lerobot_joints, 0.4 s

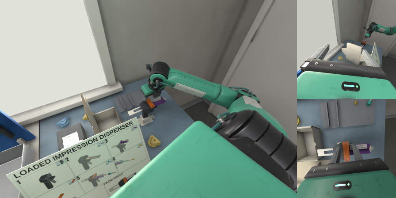R joints 16 60 -17 127 -127 94 46, 494 -376 183, 34 -3 -94, -12 -99 -1, 39. L joints 32 49 -11 117 110 -58 137, 554 201 434, 33 -93 -17, -94 -30 -17, 110. Torso joints 706. Base. Head -40 47. Camera 115 -51 697, 52 -44 -73, -64 -77 0
{"right_j1.pos": 16.2, "right_j2.pos": 60.2, "right_j3.pos": -17.0, "right_j4.pos": 126.9, "right_j5.pos": -127.1, "right_j6.pos": 93.7, "right_j7.pos": 46.3, "right_grip.pos": 35, "left_j1.pos": 32.3, "left_j2.pos": 49.3, "left_j3.pos": -11.2, "left_j4.pos": 117.0, "left_j5.pos": 109.7, "left_j6.pos": -57.9, "left_j7.pos": 136.6, "left_grip.pos": 100, "t1.pos": 706.0, "forward.pos": 0.0, "left.pos": 0.0, "turn_left.pos": 0.0, "pan.pos": -40.0, "tilt.pos": 46.6}

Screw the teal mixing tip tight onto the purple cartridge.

{"right_j1.pos": 21.7, "right_j2.pos": 62.2, "right_j3.pos": -19.4, "right_j4.pos": 119.5, "right_j5.pos": -119.6, "right_j6.pos": 91.6, "right_j7.pos": 24.6, "right_grip.pos": 36, "left_j1.pos": 32.3, "left_j2.pos": 49.4, "left_j3.pos": -11.2, "left_j4.pos": 117.0, "left_j5.pos": 109.7, "left_j6.pos": -57.9, "left_j7.pos": 136.6, "left_grip.pos": 100, "t1.pos": 706.0, "forward.pos": 0.0, "left.pos": 0.0, "turn_left.pos": 0.0, "pan.pos": -40.0, "tilt.pos": 46.6}
